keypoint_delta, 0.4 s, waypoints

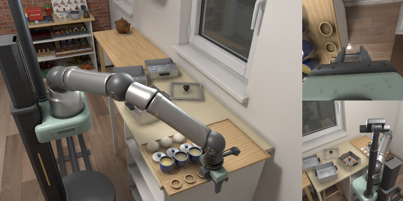R 228 794 627, 13 99 6, 40 0 -92, 45. Base. Camera 837, 0 55 84, 100 1 0

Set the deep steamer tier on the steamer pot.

R495524508501501499501501499
